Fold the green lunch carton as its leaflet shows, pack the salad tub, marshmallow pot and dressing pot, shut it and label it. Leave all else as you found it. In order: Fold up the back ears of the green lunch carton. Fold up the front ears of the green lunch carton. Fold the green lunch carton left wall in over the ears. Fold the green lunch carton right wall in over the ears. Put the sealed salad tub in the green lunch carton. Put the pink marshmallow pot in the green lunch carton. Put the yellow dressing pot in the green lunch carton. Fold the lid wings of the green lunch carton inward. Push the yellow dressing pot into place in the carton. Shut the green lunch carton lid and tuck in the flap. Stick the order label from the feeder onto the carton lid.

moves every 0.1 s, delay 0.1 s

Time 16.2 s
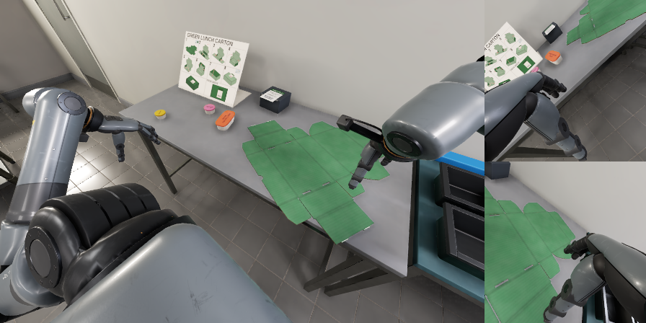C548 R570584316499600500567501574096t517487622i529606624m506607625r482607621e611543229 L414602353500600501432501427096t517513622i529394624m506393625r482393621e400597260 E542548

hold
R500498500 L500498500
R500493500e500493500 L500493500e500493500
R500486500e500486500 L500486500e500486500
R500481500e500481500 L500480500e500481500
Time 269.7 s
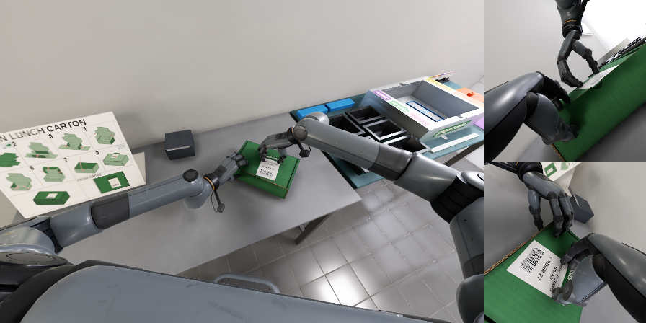C552 R526639359500600500406500535043t517517624i526576625m506576624r485576621e601574282 L498644351546572552453570446044t517483624i526422625m506423624r485421621e391596270 E508552

R509492510500509500500t500502500i500499500m500499500r500497500 L501483495499499500500t500520500i502483500m500481501r499484500
R514494515500514500500t501511498i500494499m500497499 L504482495500498500500t500519499i502483500m500479500r498482500
R516496517501516500500t500502500i500498500m500498500 L509482497500497500500t500514499i501489500m500484499r499488500
R517497517501516500500t501507499i500495500 L513482498500496500500r499492500
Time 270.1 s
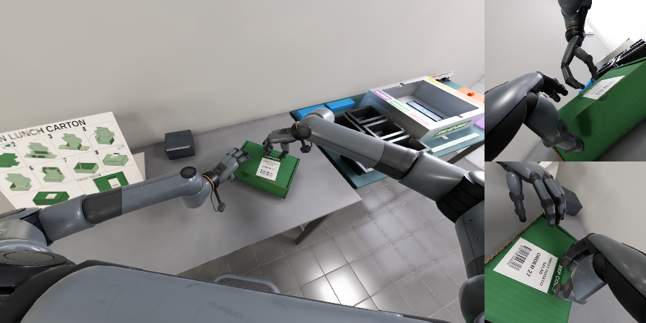C552 R531636363499600500413499549030t517524623i526571624m506572624r485572621e602572281 L498637348545572553454569445088t517505623i528400625m506402625r483401621e388591273 E508552

R516498517500515500500t500497501i500501501m500500501 L514482498500496500500t500504499i500497499r500496500
R514498515500513500500i500501500 L515483498500496500500
R507498509500508500500 L516485498500495500500e510507509
L518489499500494500500e514512508
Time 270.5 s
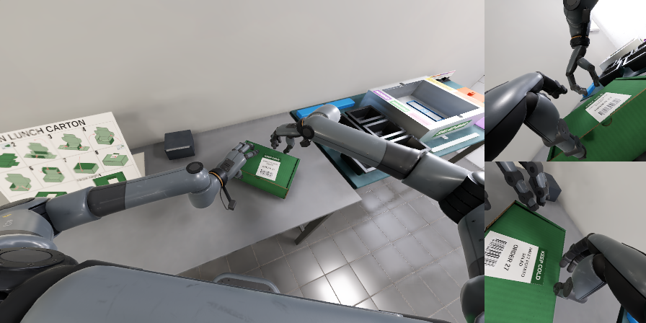C552 R537635370499600500425499566030t517524624i526570625m506571625r485572621e603572280 L504630347541572556457569442096t517511622i529399625m506395624r482395621e390590278 E508552

R500500500 L520492501500494500500e518515508
L521494502500493500500
L521494502500493500500
L520495501500494500500
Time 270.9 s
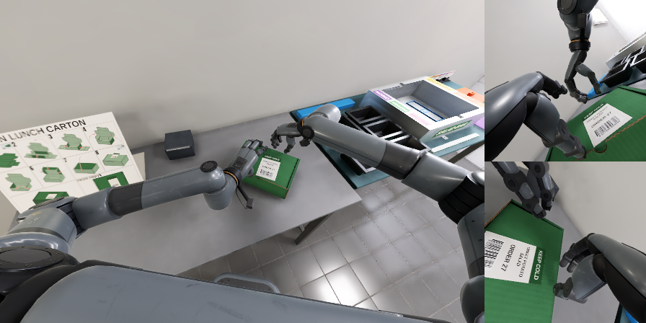C552 R537635370499600500426500567031t517523624i526571625m506571625r485572621e603572280 L513626348535572559464569437096t517511622i529399625m506395624r482395621e398596281 E508552

L517499501500495500500
L513502502
L510505502501499500500
L507507502
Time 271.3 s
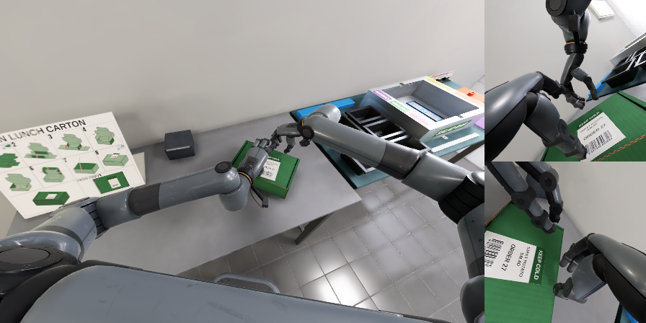C552 R537635370499600500426500567031t517523624i526571625m506571625r485572621e603572280 L520626349532572561468569435096t517511622i529399625m506395624r482395621e406602284 E508552

L503504501500500500500
hold
hold
hold
hold
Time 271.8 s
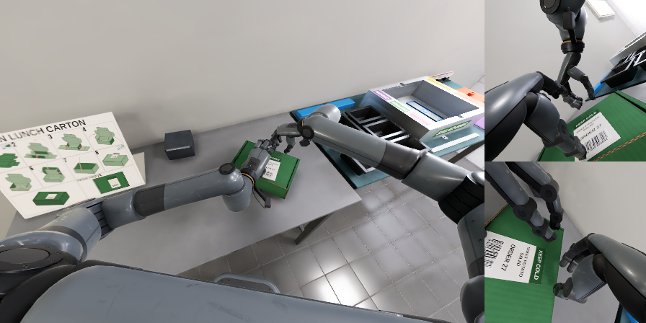C552 R537635370499600500425500567031t517523624i526571625m506571625r485572621e603572280 L521627349532572562468569436096t517511622i529399625m506395624r482395621e408603284 E508552

L499502499
L498503498
L499503498
L500503499
hold
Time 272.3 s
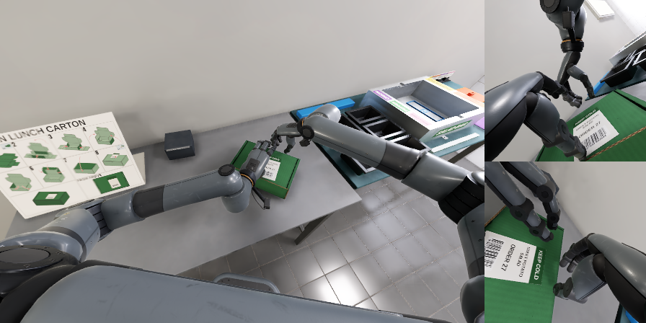C552 R537635370499600500425500567031t517523624i526571625m506571625r485572621e603572280 L521628349532572562468569436096t517511622i529399625m506395624r482395621e408603284 E508552

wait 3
L500501501
L501501502
L501501503t501501500
L501502503
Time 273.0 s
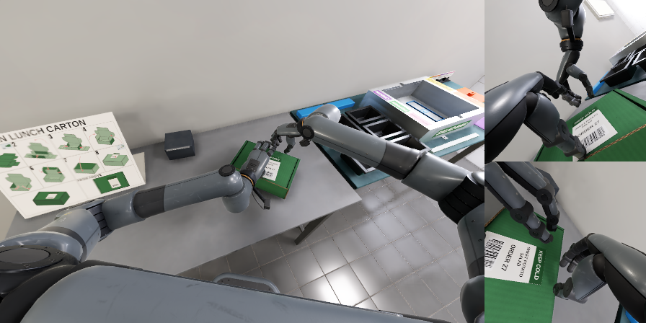C552 R537635370499600500425500567031t517523624i526571625m506571625r485572621e603572281 L521629349532572561468569435096t517511622i529399625m506395624r482395621e408603284 E508552

L501502504t501500500
L500502504
L500502505t501499500
L500502505t500499500
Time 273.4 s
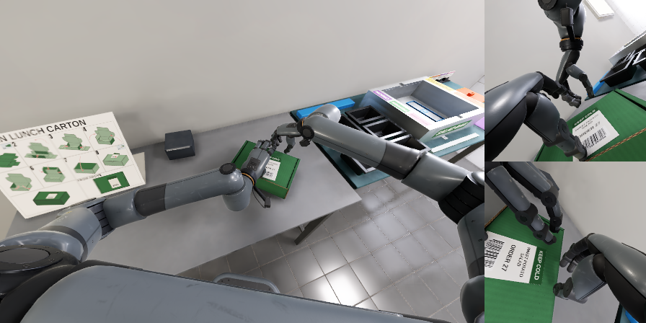C552 R537635370499600500426499567031t517523624i526571625m506571625r485572621e603572281 L521629350532572561467569435096t517512622i529399625m506395624r482395621e409603285 E508552

L500502506t500498500
L500502506t500497500
Lt500497500
R500500500 Lt500495501
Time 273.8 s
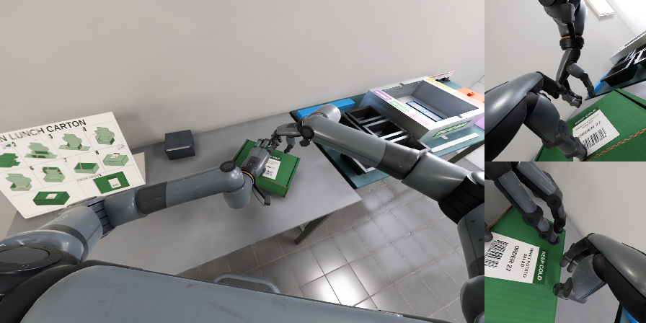C552 R537635370499600500425499567031t517523624i526571625m506571625r485572621e603572281 L521629352531573561467569435096t518511622i529398625m506395624r482395621e409603285 E508552

hold
hold
hold
Lt499502500
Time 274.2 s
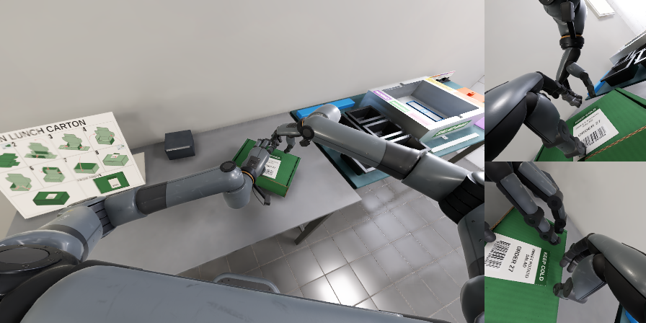C552 R537635370499600500425500567031t517523624i526571625m506571625r485572621e603572281 L521629352531572561467569435094t518507622i529398625m506395624r482395621e409603285 E508552

Lt499504500
hold
Lt499504499
Lt500504498
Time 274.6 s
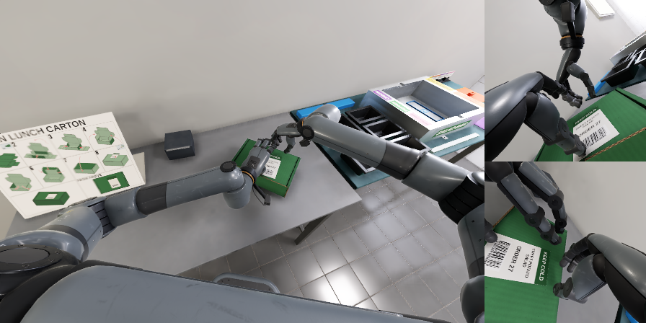C552 R537635370499600500426500567031t517523624i526571625m506571625r485572621e603572280 L521629352532572562468569436095t517508623i529398625m506395624r482395621e409603285 E508552

R500501509500498499500 L499501499502500499500t500505498
R500502521500496499500 L499500498504500498500
R500506523500496500500 L498500497505500498500
R500511517500497500500 L498501497505500497500
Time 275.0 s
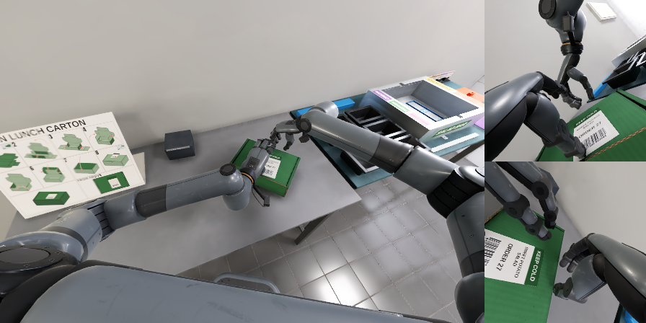C552 R537636376500600500423500564031t517523624i526571625m506571625r485572621e599572284 L521629352533569564469572438096t517510622i529398625m506395624r482395621e409604284 E508552

R501514509 L498501497506500497500t500503499
R501517504 L498501496506500497500
R500515499 L499501497504500498500t499502499
R498508496
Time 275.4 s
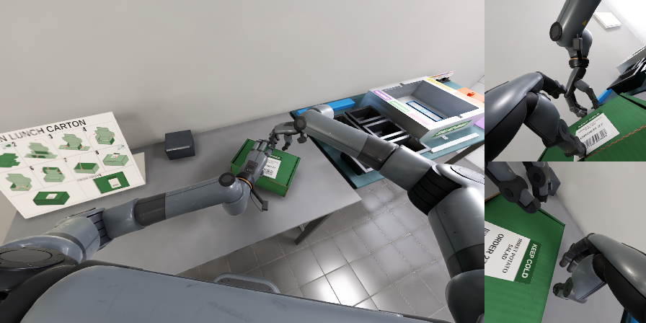C552 R537643380500600500422500562031t517523624i526571625m506571625r485572621e594575287 L520628350536563569472578444095t517508623i529398625m506395624r482395621e408606280 E508552

R498503496 Lt500502499
Lt500501500
hold
Rt500499500 Lt500499500
Lt500498500
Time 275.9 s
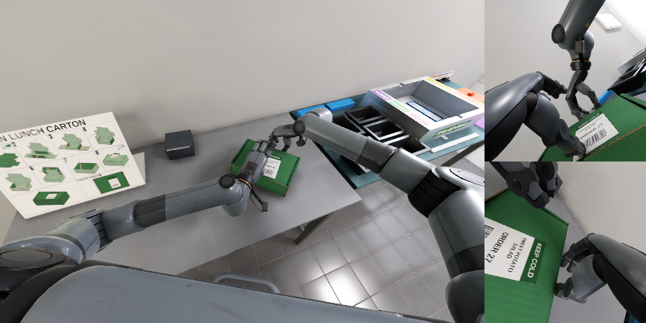C552 R536644378500600500422500562031t517523624i526571625m506571625r485572621e594576286 L520628350536562570472578444095t517508623i529398625m506395624r482395621e408607279 E508552

Lt501497500
hold
L501500501t500501501
L501500502t499504500
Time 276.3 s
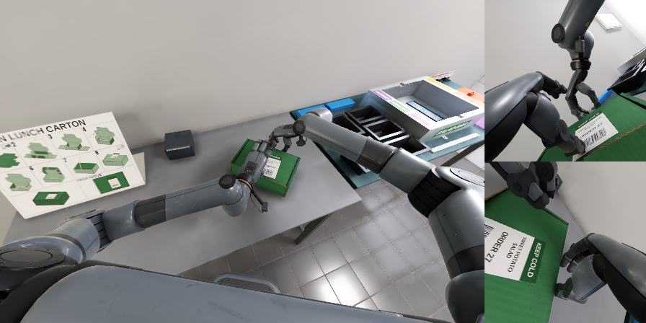C552 R536644378500600500422500562032t517523624i526571625m506571625r485572621e594576286 L520628350536562570472578444092t518505623i529397625m506395624r482395621e408607279 E508552

L501500503t499504500
L501501504t499505499
L501501504t499506498
L500502504t499506498
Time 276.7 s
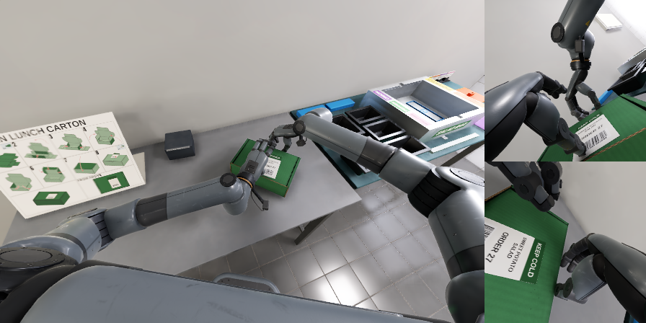C552 R537644378500600500422500562032t517523624i526571625m506571625r485572621e594576286 L521628352536562569472578444095t517508623i529397625m506395624r482395621e409607280 E508552

L500503504
L500503504
Lt499504498
L499504503
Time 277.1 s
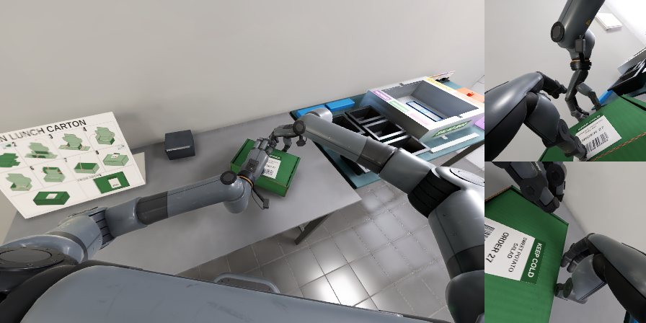C552 R537644378500600500422500562032t517523624i526571625m506571625r485572621e594576287 L521627352536562569472578444096t517511622i529397625m506395624r482395621e409606281 E508552

Rt500500499 Lt499502498
Lt499500500
Lt499498501
Lt500497501
Lt500497501
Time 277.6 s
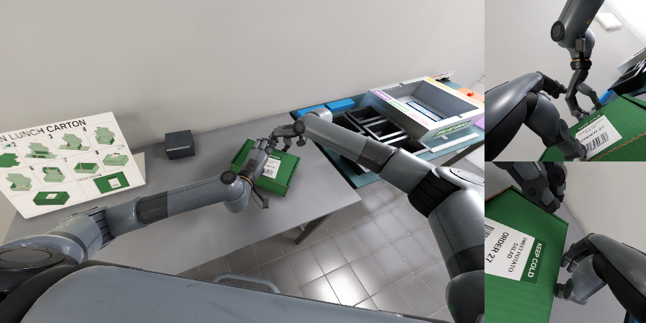C552 R536644378500600500422500562032t517523623i526571625m506571625r485572621e594576286 L521628352536563569472578444096t517510622i529397625m506395624r482395621e409606281 E508552

Rt500499501 Lt500497501
Rt500500501 Lt500498501
hold
Lt500499500
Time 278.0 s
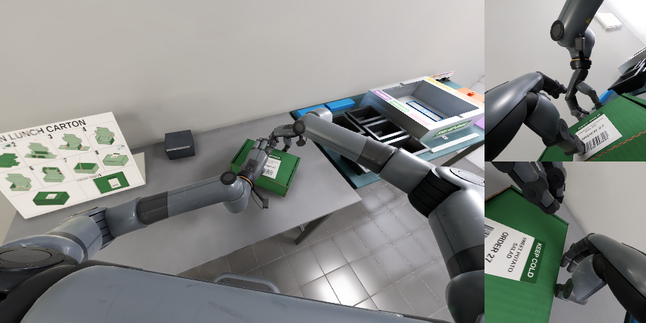C552 R536644378500600500422500562033t516522624i526571625m506571625r485572621e594576286 L521628353536562569472578444093t517506623i529397625m506395624r482395621e409607280 E508552

Lt500500499
Lt500501499
hold
hold
hold
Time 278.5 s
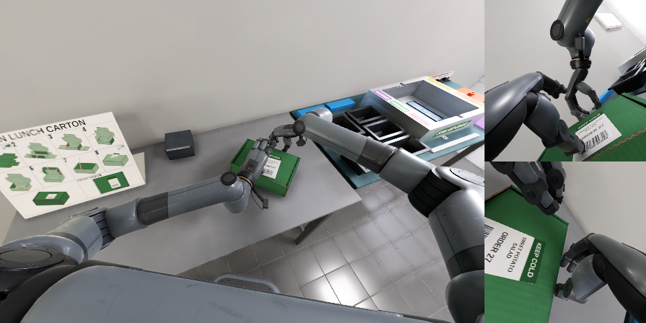C552 R537644378500600500422500562032t517523624i526571625m506571625r485572621e594576286 L521628353536562570472578444092t518505623i529397625m506395624r482395621e409607280 E508552

Lt500501500
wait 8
L499494498
L497489494
L491492484t500504500
L488500474t499505500
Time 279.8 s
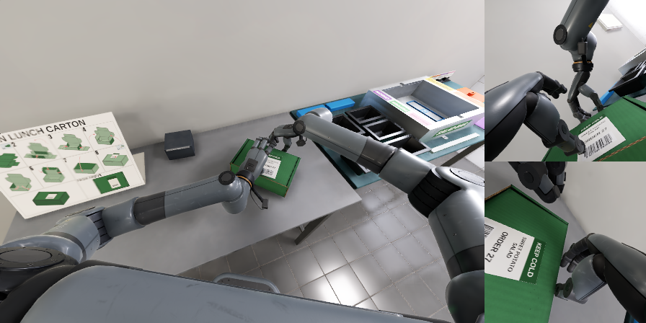C552 R536644378500600500422500562032t517523624i526571625m506571625r485572621e594576286 L520626351536562570472578445093t517506623i529397625m506395624r482395621e408606280 E508552

L494511470497498501500
L502520471494495502500
L507524473493494502500t500501500
L509524476493494502500
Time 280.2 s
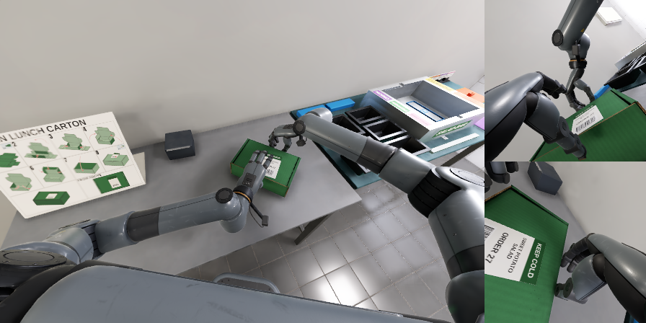C552 R537644378500600500422500562032t517523624i526571625m506571625r485572621e594576286 L518632338532567567474574439096t517511623i529397625m506395624r482395621e406608273 E508552

L506515485
L501505495498499501500
L499501499
hold
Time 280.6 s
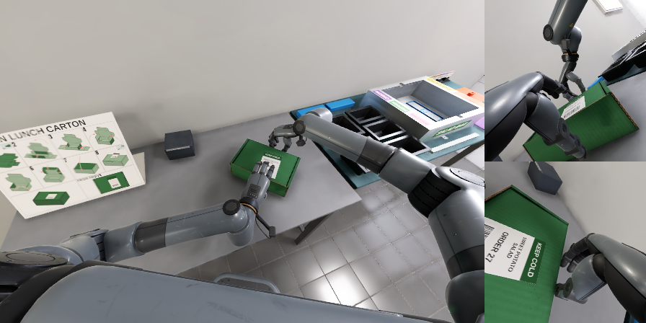C552 R536644378500600500422500562032t517523624i526571625m506571625r485572621e594576286 L520637333528571565475570433096t517511622i529397625m506395624r482395621e410612269 E508552

Lt512505498i500497499m500498500r500498500
Lt511515494
Lt511514494
Lt511511494
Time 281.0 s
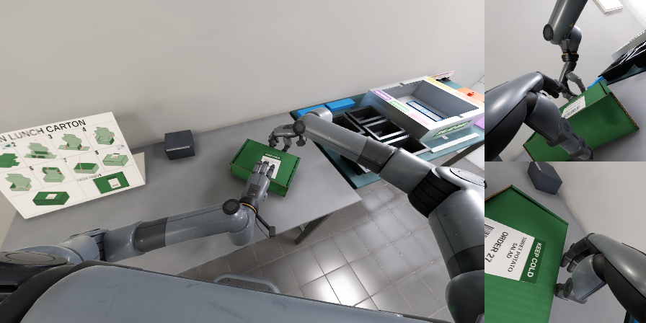C552 R536644378500600500422500562032t517523624i526571625m506571625r485572621e594576286 L519637333528571565475570433096t527520620i529395624m506394624r482393621e409612269 E508552

Lt512504497
Lt512501498
Lt512500498
Lt512501497
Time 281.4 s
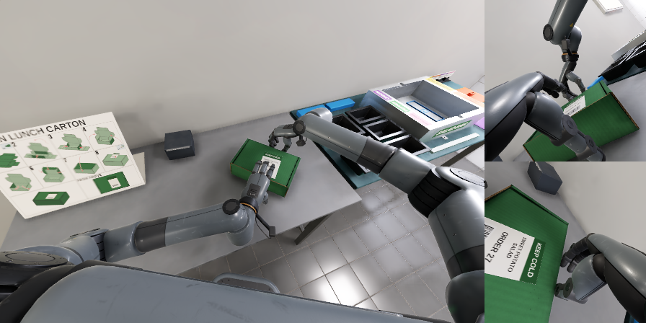C552 R536644378500600500422500562032t517523624i526571625m506571625r485572621e594576286 L520637333528571565475570433096t540526615i529394624m506393624r482393621e410612269 E508552

Lt512501497
Lt512501496
Lt511502494
Lt511504493
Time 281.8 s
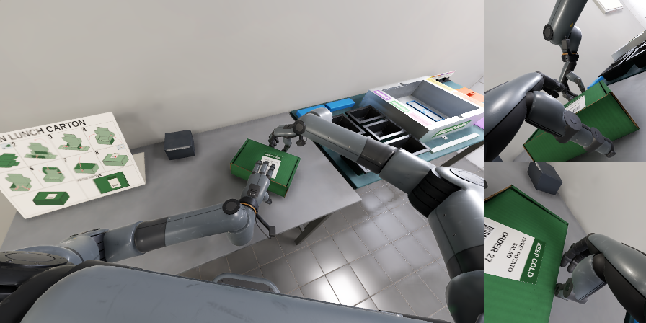C552 R537644378500600500422500562032t517523624i526571625m506571625r485572621e594576286 L520637333528571565475570433096t555521614i529394624m506393624r482393621e410612269 E508552

Lt511503493
Lt512495497
Lt512483501
Lt511485500
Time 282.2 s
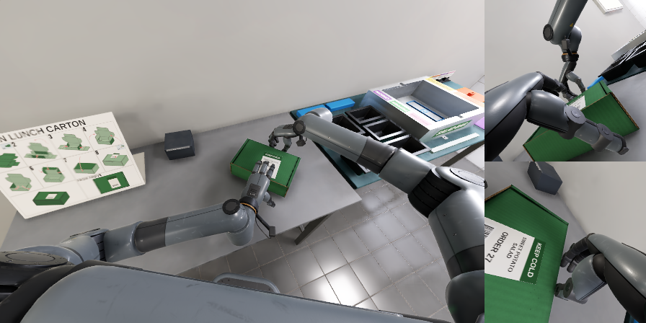C552 R536644378500600500422500562032t517523624i526571625m506571625r485572621e594576286 L520637333528571565475570433096t569523607i529394624m506393624r482393621e410612269 E508552

Lt510476501
Lt509476499
Lt508478498
Lt507483496
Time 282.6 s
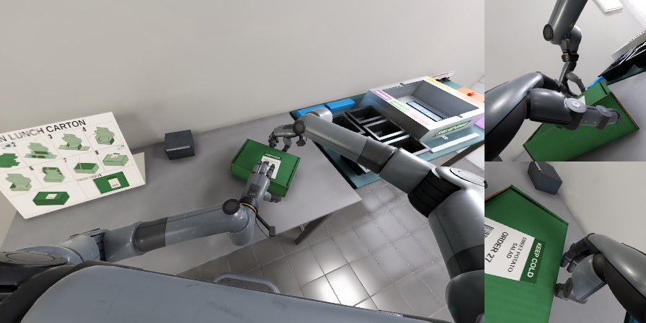C552 R536644378500600500422500562032t517523624i526571625m506571625r485572621e594576286 L520637333528571565475570433085t582495607i529394624m506393624r482393621e410612269 E508552

Lt506485495
Lt505486494
Lt504486493
Lt504489493
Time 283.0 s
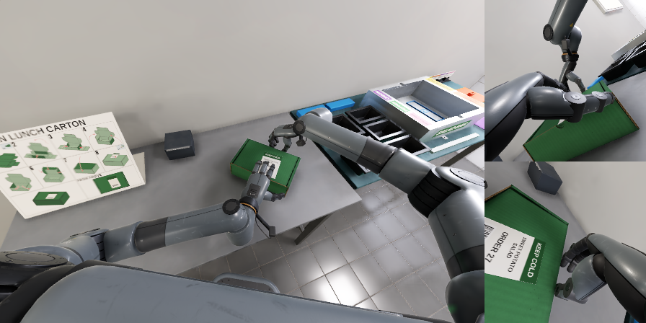C552 R536644378500600500422500562032t517523624i526571625m506571625r485572621e594576286 L520637333528571565475570433067t590477601i529394624m506393624r482393621e410612269 E508552

Lt505492493
Lt506495493
L500502500t506496492
L500513500t506496492
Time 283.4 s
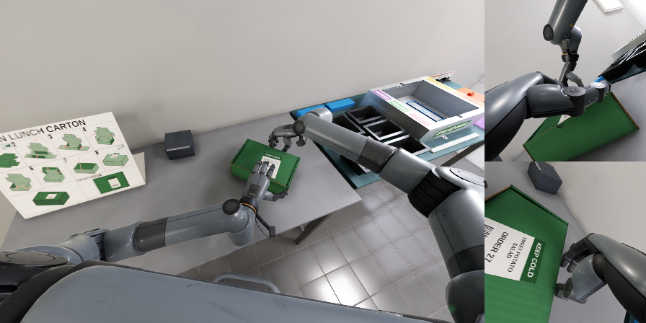C552 R536644378500600500422500562032t517523624i526571625m506571625r485572621e594576286 L520637333528571565475570433057t596467592i529394624m506393624r482393621e410612269 E508552

L500525500t505496492
L500526499t505496492
L500520499t505496492
L500513500t505496492
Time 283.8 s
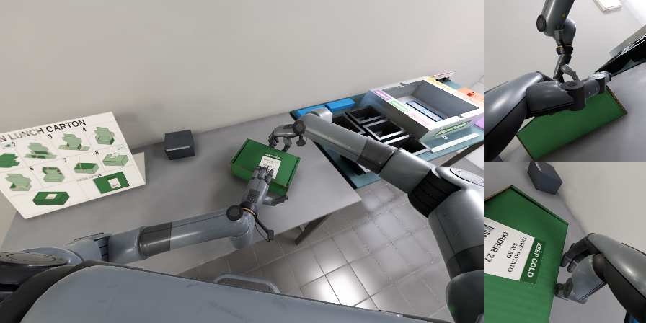C552 R536644378500600500422500562032t517523624i526571625m506571625r485572621e594576286 L520647333528571565475570433052t603462583i529394624m506393624r482393621e411614267 E508552

L500508501t505496492
L500506503t504496491
L501504504t504496491
L501504505m500501501
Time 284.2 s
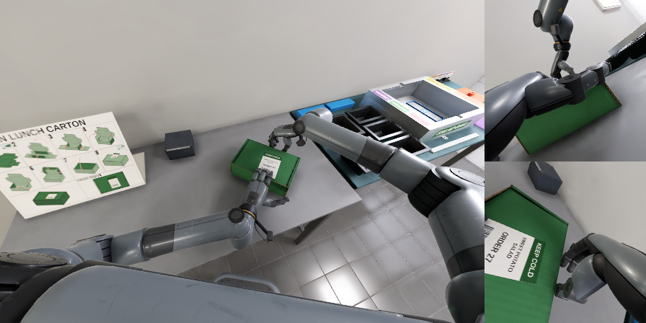C552 R537644378500600500422500562032t517523624i526571625m506571625r485572621e594576286 L520650334528571565475571434048t608457572i529393623m506392624r482393621e412615267 E508552

L501504506m500502502
L500504506i500503501m500504502
L500504506499499500500i500504501m500506502r500500499
L500504506i499505502m500508502
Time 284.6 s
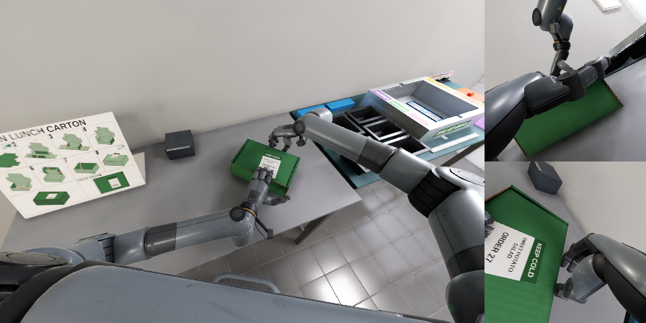C552 R537644378500600500422500562032t517523624i526571625m506571625r485572621e594576286 L520650336528570566476571434047t610455567i529393623m506391625r482393621e413615268 E508552

L500505506m500509501r500501499
L500505505i499505502
Lr500500501
Lm500506500
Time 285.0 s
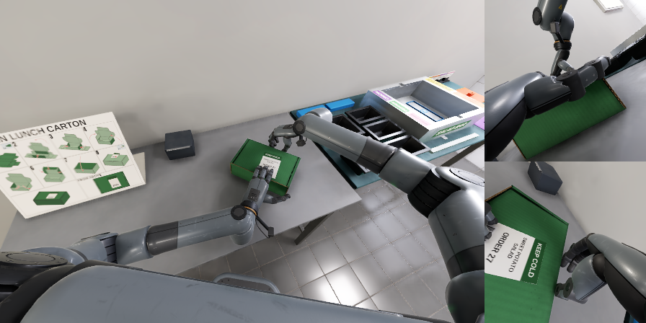C552 R537644378500600500422500562032t516523624i526571625m506571625r485572621e594576287 L521650337528569566477572435044t610455567i529395624m506394625r482394620e414615269 E508552

Rt501499499 Li500502501
R500498501 L499504502i500501500m500504501
R501485502e504489503 L499495501i500500499m500503502
R500472501 L496487501498500501500i500499500m500502502
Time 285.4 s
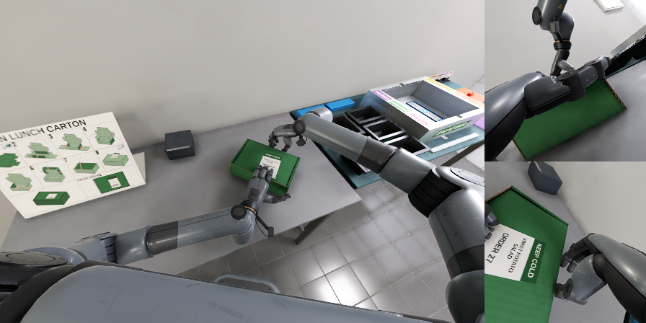C552 R536643378500600500422500562032t517522623i526571625m506571625r485572621e594576286 L521649337528569566476572435044t610455567i529396624m506395624r482393621e414615268 E508552

R491477487500498500500 L479488508498503501500i500495498m500499501
R482492471500497500500t500500501 L460494516499505500500i500495499m500497500
R482504469501498501500 L452498520500506499500m500497499
R488511477502499503500 L453500520500506500500
